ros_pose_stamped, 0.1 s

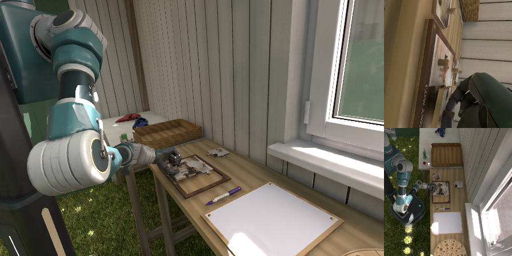R 248 -321 36, 7 -75 -65, 100 5 6, 1, tips 18 34 106, 19 56 108, 7 45 65, -10 42 57, -22 41 52. Base. Camera -377 -584 422, 91 29 -30, 28 -96 -9
pose: {position: {x: 0.2477, y: -0.3214, z: 0.0362}, orientation: {x: 0.637, y: 0.649, z: -0.267, w: 0.319}}
gripper: {position: 0.0011}
thumb: {thumb_x: 0.0179, thumb_y: 0.0342, thumb_z: 0.1062}
index: {index_x: 0.0188, index_y: 0.0559, index_z: 0.1084}
middle: {middle_x: 0.0067, middle_y: 0.0447, middle_z: 0.0647}
ring: {ring_x: -0.0104, ring_y: 0.0423, ring_z: 0.0572}
little: {little_x: -0.0216, little_y: 0.0411, little_z: 0.0517}
base: {forward: 0.0000, left: 0.0000, turn_left: 0.000}

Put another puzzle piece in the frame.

pose: {position: {x: 0.2481, y: -0.3211, z: 0.0366}, orientation: {x: 0.626, y: 0.649, z: -0.290, w: 0.321}}
gripper: {position: 0.0000}
thumb: {thumb_x: 0.0181, thumb_y: 0.0364, thumb_z: 0.1050}
index: {index_x: 0.0195, index_y: 0.0513, index_z: 0.1057}
middle: {middle_x: 0.0067, middle_y: 0.0447, middle_z: 0.0643}
ring: {ring_x: -0.0105, ring_y: 0.0423, ring_z: 0.0572}
little: {little_x: -0.0214, little_y: 0.0417, little_z: 0.0514}
base: {forward: 0.0000, left: 0.0001, turn_left: 0.000}
